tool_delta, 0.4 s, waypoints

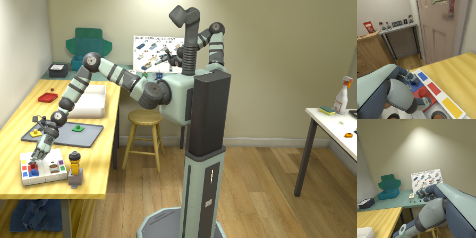R -80 599 2170, -85 42 31, 25 -20 95, 81, tips 13 -10 103, 18 89 104, 3 90 105, -11 90 102. L -565 837 1353, -57 81 -13, -26 -3 96, 23, tips 13 -15 104, 13 -64 105, 6 -38 58, -8 -34 52. Base. Camera 911, 3 41 91, 100 -7 0

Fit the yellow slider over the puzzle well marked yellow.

R499501500500500500500 L513581487483501523501t500501500i499500500m500501505r500500503 B500500500
